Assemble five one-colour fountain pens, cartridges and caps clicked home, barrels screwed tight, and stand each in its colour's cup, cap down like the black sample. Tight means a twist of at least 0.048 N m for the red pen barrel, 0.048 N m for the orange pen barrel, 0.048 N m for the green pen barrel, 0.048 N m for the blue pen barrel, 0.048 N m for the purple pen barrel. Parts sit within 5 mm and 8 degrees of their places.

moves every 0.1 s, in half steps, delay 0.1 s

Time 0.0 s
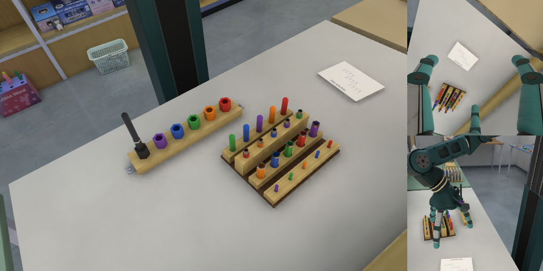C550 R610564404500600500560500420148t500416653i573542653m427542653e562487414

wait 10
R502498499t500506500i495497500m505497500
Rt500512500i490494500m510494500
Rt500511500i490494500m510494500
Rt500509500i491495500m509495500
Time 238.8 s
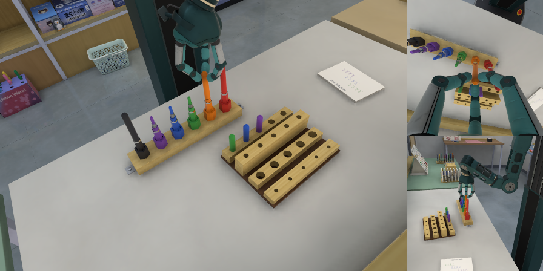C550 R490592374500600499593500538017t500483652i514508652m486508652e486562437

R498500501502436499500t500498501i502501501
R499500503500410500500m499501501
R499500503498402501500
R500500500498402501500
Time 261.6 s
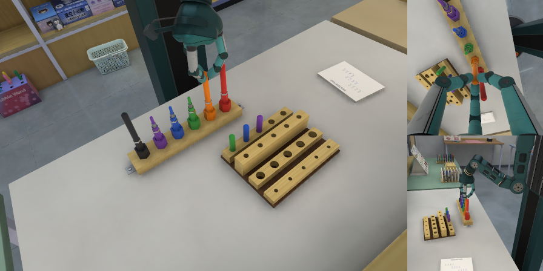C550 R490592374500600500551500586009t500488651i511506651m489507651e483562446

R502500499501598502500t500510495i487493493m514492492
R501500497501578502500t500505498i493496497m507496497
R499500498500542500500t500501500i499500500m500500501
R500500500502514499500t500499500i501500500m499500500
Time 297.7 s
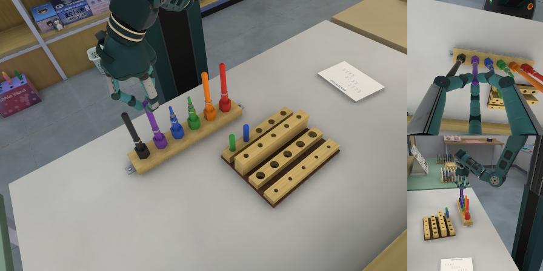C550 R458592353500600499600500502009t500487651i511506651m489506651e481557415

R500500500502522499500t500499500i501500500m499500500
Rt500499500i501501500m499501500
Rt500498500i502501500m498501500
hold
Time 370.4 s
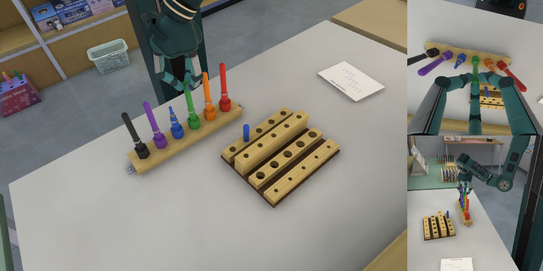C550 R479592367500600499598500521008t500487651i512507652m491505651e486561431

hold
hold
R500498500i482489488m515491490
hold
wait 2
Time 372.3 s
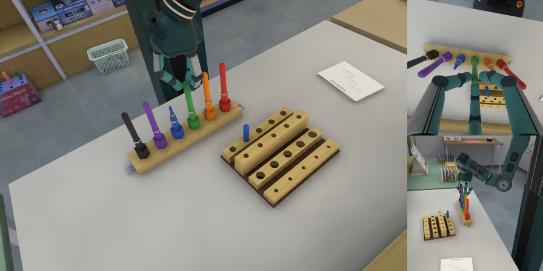C550 R479592367500600500598500520017t500483652i516509652m487508652e486561430

Ri501501500
hold
Rm499501500
hold
hold
Rt500499501m499500501
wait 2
R500502500
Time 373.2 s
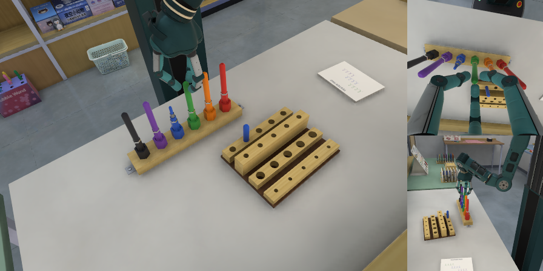C550 R480592367500600500598500520022t500481653i517510652m483510653e486561430

hold
hold
hold
R500500500500456500500
R500498500500416500500
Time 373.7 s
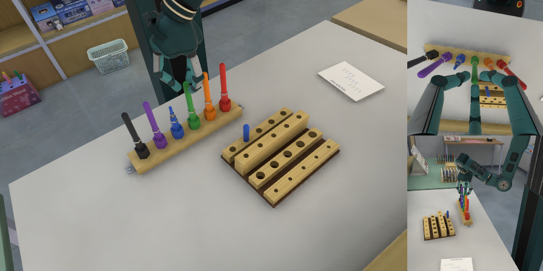C550 R480592367500600500597500523022t500481653i517510652m483510653e486561432

R498496501498434501500
R498488501
R502470499
R510456494500502500500
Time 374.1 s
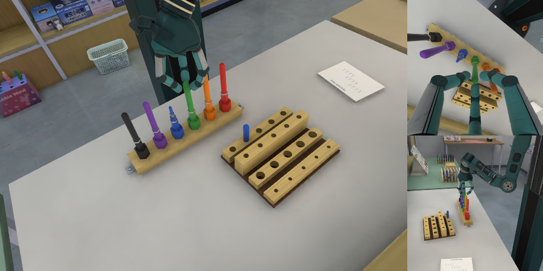C550 R479590367500600500582500558022t500481653i517510652m483510653e485562435

R534468483500508500500
R557494471502514499500
R568524465502516499500
R570544464500516500500
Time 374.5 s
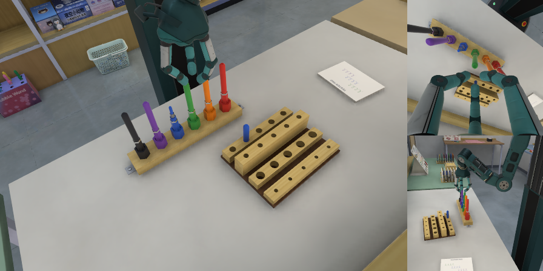C550 R488586363500600500586500552022t500481653i517510652m483510653e489560427

R568556465500514500500
R566556466499514498500
R563554468499514498500
R557552471499514498500
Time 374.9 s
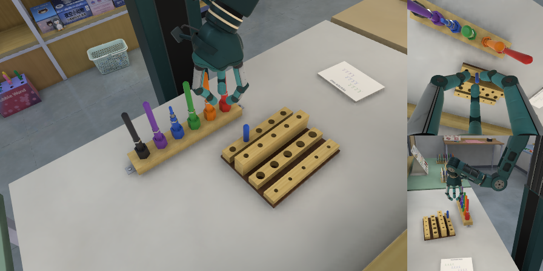C550 R502597356500600500591500542022t500481653i517510652m483510653e494558420

R545546478500512500500
R532538484500508500500
R518524492
R505512497
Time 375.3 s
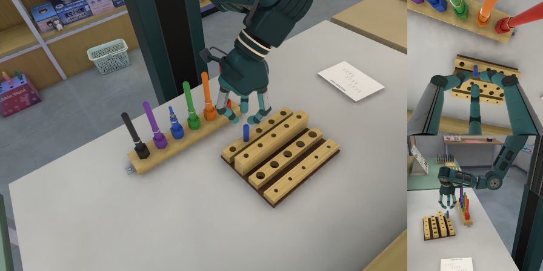C550 R511607351499600501594500535022t500481653i517510652m483510653e498556416

R500504500
R498502501
hold
R500502500
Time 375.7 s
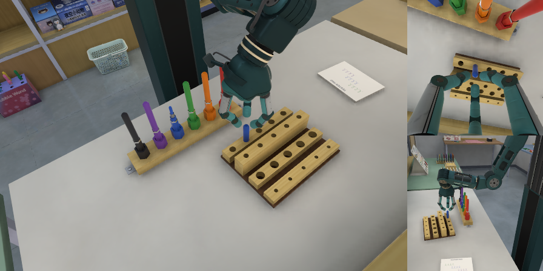C550 R511608351500600500594500535022t500481653i517510652m483510653e498556416

hold
hold
R499510503
R499520503
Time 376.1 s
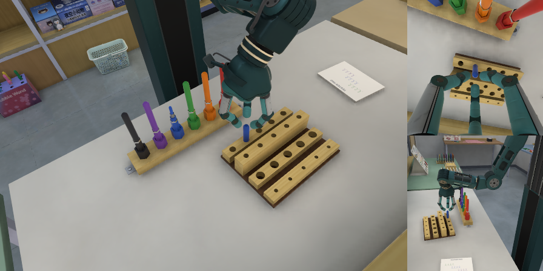C550 R511608351500600500594500535022t500481653i517510652m483510653e498556416

R500528500
R502528499t500503500i498499500m503498500
R500520500t500506500i496498500m505497500
R500510500
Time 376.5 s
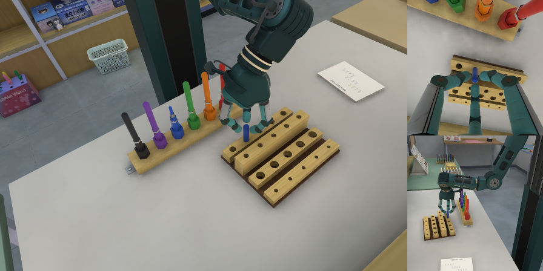C550 R511614351500600500594500535020t500482653i516509652m484509653e498556416

Rt500506500i496498500m505497500
Rt500506500i496498500m505497500
Rt500502499i499499500m502499499
Rt500505497i493496496m508495495
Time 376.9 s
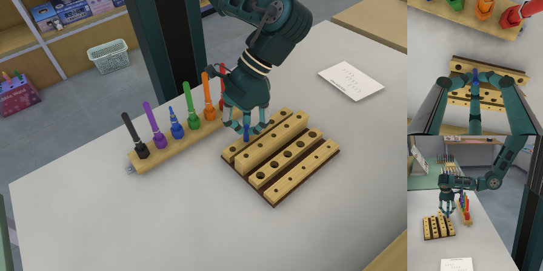C550 R511614351500600500594500535011t500488654i513508653m488507654e498556416

R500496500t500510494i487492492m514492491
R500474500t500513493i483491490m517490489
R496450500499498498500t500513493
R480436505499490498500
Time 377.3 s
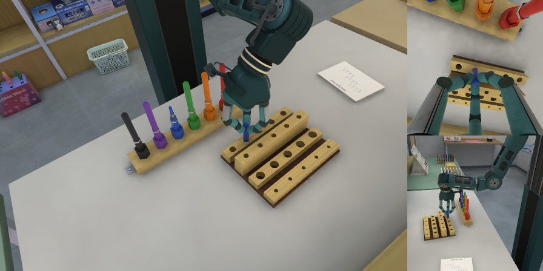C550 R511611351500600500593500536008t500488652i512507652m489506652e498556417

R461434509500482500500
R447442512501474502500
R439452514501470502500
R436458514500468500500
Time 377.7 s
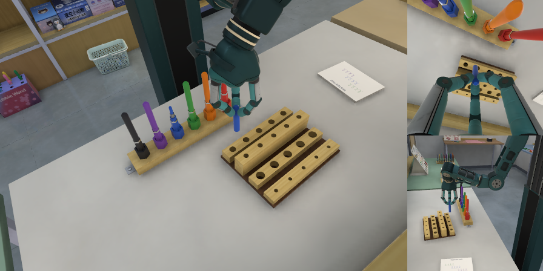C550 R503598353500600500587500549008t500488652i512507652m489506652e493558421

R434462513500468500500
R433464516500466500500
R435466515500466500500
R434466513500468500500
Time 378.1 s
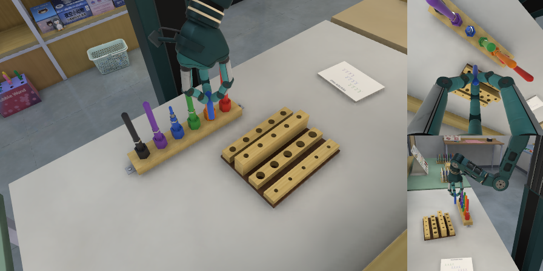C550 R488589356501600500573500569008t500488652i512507652m489506652e487560427

R436468514501468502500
R440470512499470503500
R444476511500472500500
R453488511500478500500
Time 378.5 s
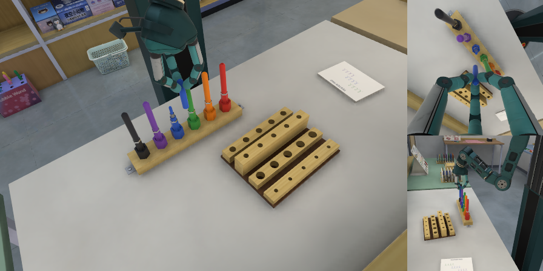C550 R475583359500600500555500583008t500488652i512507652m489506652e483561429

R466498508501484502500
R482502506501490502500
R494502501
hold
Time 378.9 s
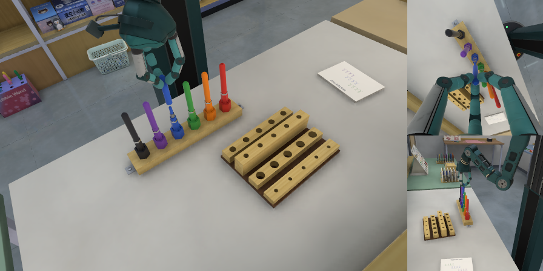C550 R469582360500600500546500589008t500488652i512507652m489506652e482561430

hold
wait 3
R502506499
R502512496
R502522499
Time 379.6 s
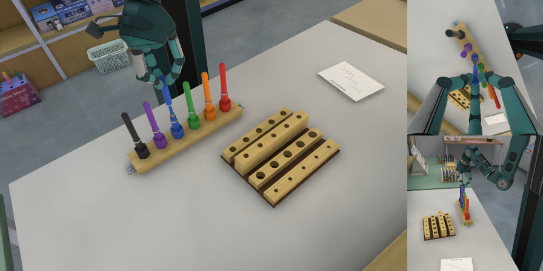C550 R469583360500600500546500589008t500488652i512507652m489506652e482561431

R500528500
R500526500
R500520500497500499500
R500516500
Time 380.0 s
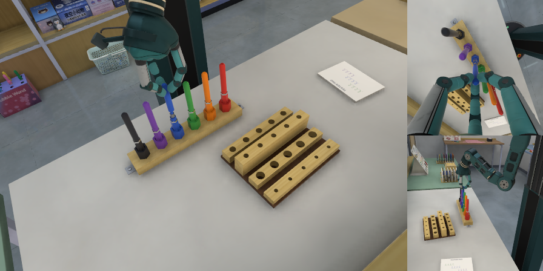C550 R469588360500600500546500589008t500488652i512507652m489506652e482562434

R500514500500502500500
R500510500500516500500
R500510500500530500500
R500508500500538500500
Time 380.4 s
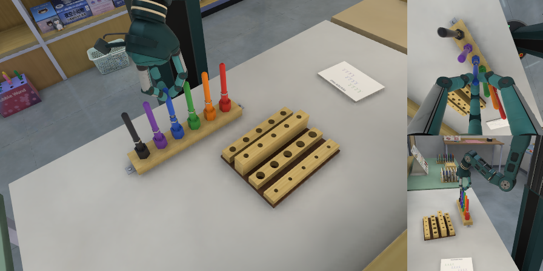C550 R469590360500600499553500585008t500488652i512507652m489506652e483562434

R500508500502542499500
R500508500502542499500
R499500498500538500500
R500498500501522502500
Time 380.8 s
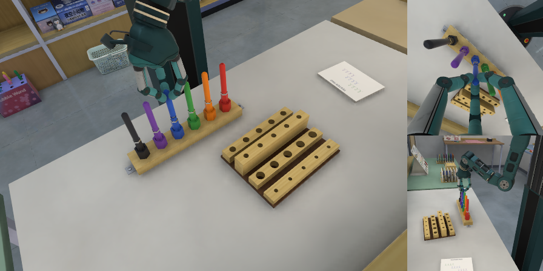C550 R469592360501600500575500566008t500488652i512507652m489506652e483561431

R501498502501508502500
hold
hold
R500502500t500513493i483490489m517491489
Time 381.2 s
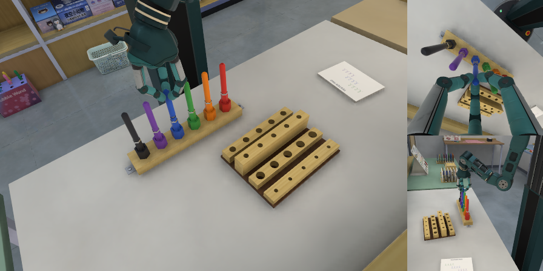C550 R469591360500600500579500561008t500488652i512507652m489506652e483561431

R500506500500502500500i482490488m518490488
R500508500500514500500t500514492
R500506500500530500500
R501504502500548500500
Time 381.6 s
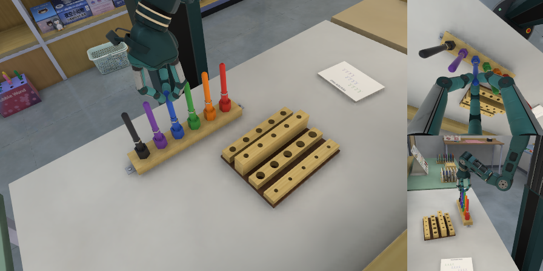C550 R469592360500600500585500552008t500489652i511507651m489506652e484561430

R500504500500558500500
R500504500502564499500
R500504500502560499500t500510495i486492492m514492492
R500500500500542500500t500504499i495497498m505497498
